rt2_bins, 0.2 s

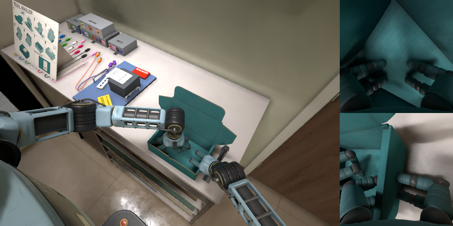R 498 -104 884, 31 43 -85, 20 -90 -39, 6, tips 19 -13 108, 19 9 105, -19 9 104, -19 -15 106. L 477 33 866, 1 0 -100, 69 -72 1, 33, tips 19 25 109, 19 -25 109, -19 -24 109, -19 24 109. Base. Camera 177 -160 1591, 49 36 -80, 62 -78 3

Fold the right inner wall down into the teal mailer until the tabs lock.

0 129 126 134 103 130 120 255 128 130 126 128 124 125 128 124 125 128 132 125 129 126 132 128 128 128 199 128 127 127 128 130 126 128 130 126 128 126 126 128 128 128
